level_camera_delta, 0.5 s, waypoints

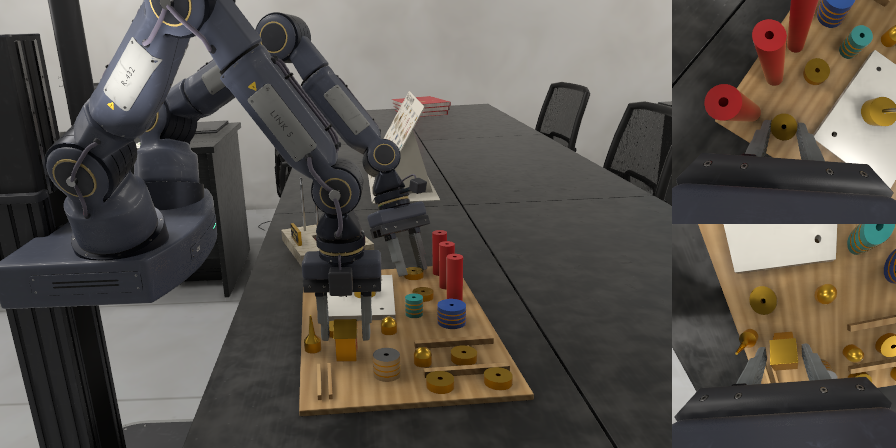R -10 433 813, 0 100 0, 100 0 -8, 50. L 123 456 1103, 21 90 -38, -87 0 -49, 37. Base. Camera 483, -2 31 95, 100 6 0

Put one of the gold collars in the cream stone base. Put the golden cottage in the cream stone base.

R500499500500500500483 L500500500500500500493 B500500500
